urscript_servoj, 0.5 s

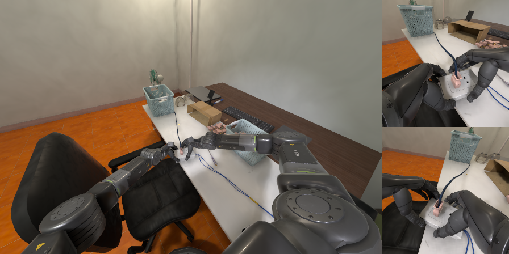R joints 54 62 -78 92 -129 25 -113, 531 -298 36, 10 45 -89, 98 -20 0, 84, tips 15 -1 125, 21 97 126, 4 99 125, -12 96 122, -28 94 107. L joints 65 -14 -92 36 -103 22 -137, 543 -253 31, -19 -57 -80, -95 32 0, 68, tips 16 -6 124, 22 -89 125, 4 -89 125, -13 -86 121, -27 -84 109. Torso joints 293. Camera 86 -50 646, 65 -43 -63, -53 -85 2
servoj([0.9411, 1.0858, -1.3655, 1.5989, -2.2435, 0.4357, -1.9739]) # right
rq_move(33) # right
set_thumb([0.015, -0.001, 0.125]) # right
set_index([0.021, 0.097, 0.126]) # right
set_middle([0.004, 0.099, 0.125]) # right
set_ring([-0.012, 0.096, 0.122]) # right
set_little([-0.028, 0.094, 0.107]) # right
servoj([1.1380, -0.2477, -1.6039, 0.6266, -1.7982, 0.3800, -2.3965]) # left
rq_move(75) # left
set_thumb([0.016, -0.006, 0.124]) # left
set_index([0.022, -0.089, 0.125]) # left
set_middle([0.004, -0.089, 0.125]) # left
set_ring([-0.013, -0.086, 0.121]) # left
set_little([-0.027, -0.084, 0.109]) # left
set_torso([0.293])

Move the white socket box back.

servoj([0.9334, 1.0829, -1.3682, 1.5880, -2.2400, 0.4175, -1.9808]) # right
rq_move(103) # right
set_thumb([0.016, 0.018, 0.125]) # right
set_index([0.021, 0.083, 0.126]) # right
set_middle([0.004, 0.086, 0.125]) # right
set_ring([-0.012, 0.086, 0.122]) # right
set_little([-0.028, 0.089, 0.109]) # right
servoj([1.1369, -0.2473, -1.6038, 0.6271, -1.7979, 0.3787, -2.3968]) # left
rq_move(13) # left
set_thumb([0.016, 0.006, 0.124]) # left
set_index([0.021, -0.100, 0.125]) # left
set_middle([0.004, -0.100, 0.125]) # left
set_ring([-0.013, -0.099, 0.121]) # left
set_little([-0.028, -0.099, 0.105]) # left
